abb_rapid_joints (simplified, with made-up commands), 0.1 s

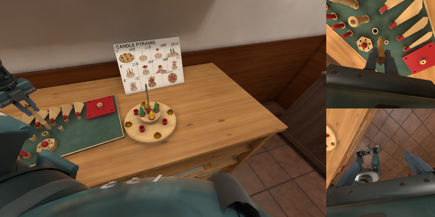R joints -16 142 42 84 -40 107 -151, 386 -286 535, 0 0 -100, 0 -100 0, 110. L joints 90 109 -95 87 -90 85 62, 233 662 169, -1 0 -100, 100 -8 -1, 18. Torso joints 448. Base. Head 23 46. Camera 103 31 557, 64 27 -72, 39 -92 0
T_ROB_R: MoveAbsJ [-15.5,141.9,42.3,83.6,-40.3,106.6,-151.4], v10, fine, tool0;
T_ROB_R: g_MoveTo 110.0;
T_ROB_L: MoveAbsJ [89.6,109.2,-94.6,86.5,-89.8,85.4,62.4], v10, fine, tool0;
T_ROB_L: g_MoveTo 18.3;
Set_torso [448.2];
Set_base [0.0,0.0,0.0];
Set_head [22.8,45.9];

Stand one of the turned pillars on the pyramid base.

T_ROB_R: MoveAbsJ [-15.5,141.9,42.3,83.6,-40.3,106.6,-151.5], v10, fine, tool0;
T_ROB_L: MoveAbsJ [88.6,103.3,-92.6,89.2,-89.7,86.4,71.0], v400, fine, tool0;
T_ROB_L: g_MoveTo 10.5;
Set_base [0.1,0.0,0.0];
Set_head [22.7,45.8];
